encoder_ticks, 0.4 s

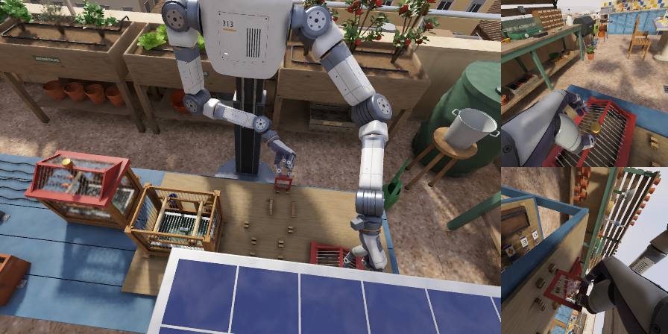R joints 4 0 -71 93 -45 -37 -21, 370 209 111, 90 4 -43, -4 100 0, 5, tips 15 32 124, 15 60 126, 7 44 65, -10 41 58, -21 41 52. L joints 42 45 -46 63 36 -39 77, 714 436 148, 36 -34 -87, -68 -73 0, 43, tips 15 -18 125, 24 -76 125, 6 -76 126, -10 -40 66, -21 -40 59. Torso joints 865. Base. Camera 939 132 923, -59 -6 -81, -14 99 3
2094,2047,1241,3101,1536,1624,1812,5,15,32,124,15,60,126,7,44,65,-10,41,58,-21,41,52,2530,2565,1524,2761,2457,1604,2924,43,15,-18,125,24,-76,125,6,-76,126,-10,-40,66,-21,-40,59,865,0,0,2048

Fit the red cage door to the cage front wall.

2138,2202,1271,3273,1681,1611,1764,0,17,47,120,18,46,121,7,45,63,-10,43,56,-21,41,52,2530,2565,1524,2760,2457,1605,2924,43,15,-18,125,24,-76,125,6,-76,125,-10,-40,66,-22,-40,59,865,0,0,2048
